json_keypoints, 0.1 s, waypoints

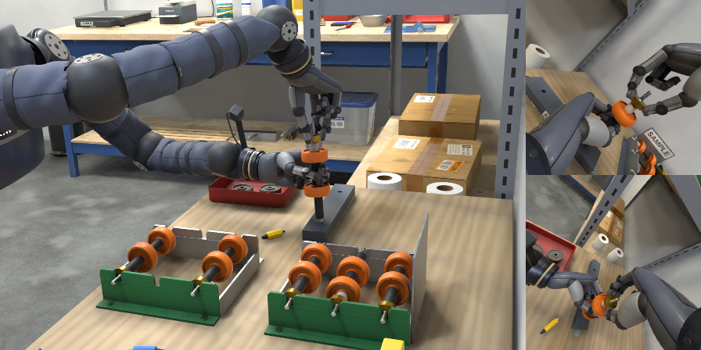R 666 84 190, 7 -9 -99, 46 89 -5, 19, tips 12 29 124, 23 63 125, 6 63 125, -10 40 61, -21 39 55. L 675 68 114, 58 -81 -6, -81 -58 1, 0, tips 17 -44 122, 24 -53 125, 6 -49 124, -10 -42 56, -22 -41 51. Base. Camera 806 -1069 523, -19 92 -33, 98 18 -4
{"right": {"points": [658.3, 94.9, 309.2, 657.2, 67.0, 190.8, 675.0, 101.8, 188.9], "thumb": [12.3, 29.0, 123.7], "index": [23.2, 63.0, 124.9], "middle": [6.1, 63.4, 125.2], "ring": [-9.6, 39.8, 60.7], "little": [-20.6, 39.4, 54.9]}, "left": {"points": [605.2, 165.3, 121.8, 666.6, 62.0, 114.4, 682.9, 73.6, 114.2], "thumb": [16.8, -44.2, 122.0], "index": [24.4, -53.1, 125.4], "middle": [5.9, -49.5, 124.3], "ring": [-10.2, -42.2, 56.1], "little": [-21.9, -41.5, 51.2]}, "base": [0.0, 0.0, 0.000]}

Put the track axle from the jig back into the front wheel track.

{"right": {"points": [654.4, 99.2, 311.6, 654.5, 80.7, 192.5, 671.5, 95.3, 192.3], "thumb": [19.4, 58.2, 112.7], "index": [21.8, 49.4, 121.0], "middle": [5.4, 47.9, 118.5], "ring": [-9.6, 40.8, 56.9], "little": [-20.7, 39.6, 52.2]}, "left": {"points": [596.1, 179.1, 121.8, 659.4, 77.0, 113.6, 675.4, 88.9, 113.5], "thumb": [20.9, -78.7, 99.4], "index": [17.2, -30.0, 113.7], "middle": [4.8, -32.9, 112.6], "ring": [-9.7, -41.0, 57.0], "little": [-21.5, -41.5, 51.2]}, "base": [-0.1, 0.0, 0.001]}
